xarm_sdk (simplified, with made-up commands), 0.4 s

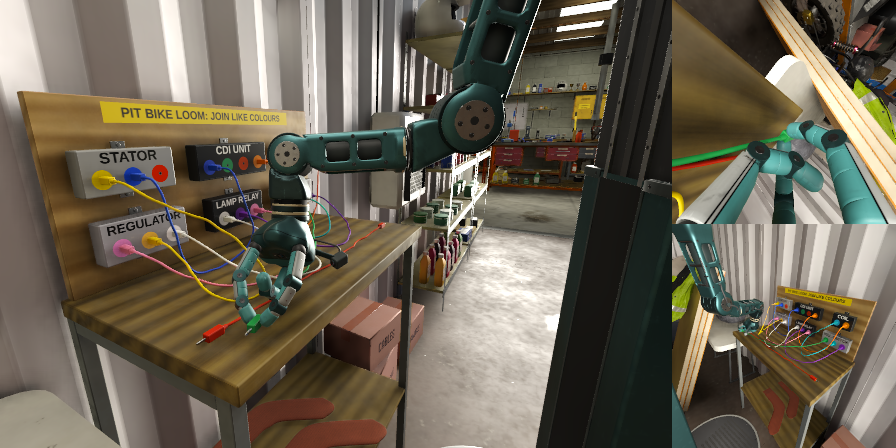R 405 199 30, 0 78 -63, 0 63 78, 21, tips 0 30 106, 11 6 152, -12 7 153. Base. Camera 203 560 267, 25 -93 -27, -97 -25 -2
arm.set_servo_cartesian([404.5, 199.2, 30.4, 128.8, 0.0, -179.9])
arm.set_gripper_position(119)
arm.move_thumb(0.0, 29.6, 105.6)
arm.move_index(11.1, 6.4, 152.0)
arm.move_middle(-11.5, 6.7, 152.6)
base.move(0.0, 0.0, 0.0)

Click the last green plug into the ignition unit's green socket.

arm.set_servo_cartesian([410.4, 180.7, 41.4, 128.8, 0.0, -185.9])
arm.set_gripper_position(34)
arm.move_thumb(0.0, 29.6, 106.1)
arm.move_index(-7.1, -4.1, 140.6)
arm.move_middle(7.0, -4.1, 141.0)
base.move(0.2, 0.0, 0.0)
